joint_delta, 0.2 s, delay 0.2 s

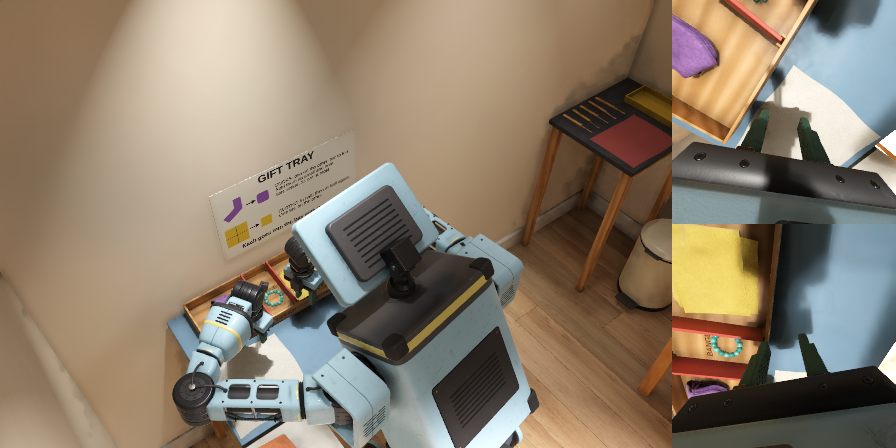R joints 121 9 -93 92 -88 87 -20, 470 28 91, -2 2 -100, -97 -23 2, 40. L joints 119 51 -91 117 86 -85 -11, 470 217 90, 6 -4 -100, -97 -22 -5, 40. Torso joints 360. Base. Camera -436 709 1623, 51 -46 -73, -69 -72 -3

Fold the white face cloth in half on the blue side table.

R501395481528484480901500 L488604495487509483114500 B500500500
